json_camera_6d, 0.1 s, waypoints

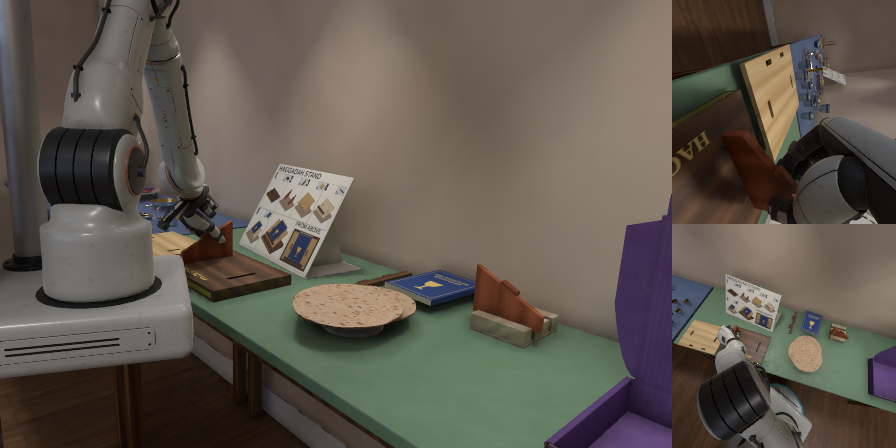R -330 38 1397, 48 62 62, -69 -17 71, 11, tips 21 52 176, 33 84 178, 9 83 178, -14 61 80, -31 60 72. Base. Camera 419, 4 -98 -20
{"arm": {"position": [-0.330, 0.038, 1.397], "rotation": [-0.543, 0.767, -0.341, -0.688, -0.174, 0.705], "gripper": 0.011, "thumb": [0.021, 0.052, 0.176], "index": [0.033, 0.084, 0.178], "middle": [0.009, 0.083, 0.178], "ring": [-0.014, 0.061, 0.080], "little": [-0.031, 0.060, 0.072]}, "base": [0.000, 0.000, 0.000]}

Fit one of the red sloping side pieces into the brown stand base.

{"arm": {"position": [-0.330, 0.034, 1.396], "rotation": [-0.546, 0.764, -0.345, -0.690, -0.176, 0.702], "gripper": 0.017, "thumb": [0.021, 0.045, 0.176], "index": [0.033, 0.090, 0.178], "middle": [0.009, 0.089, 0.178], "ring": [-0.014, 0.060, 0.082], "little": [-0.030, 0.059, 0.073]}, "base": [0.000, -0.001, 0.000]}
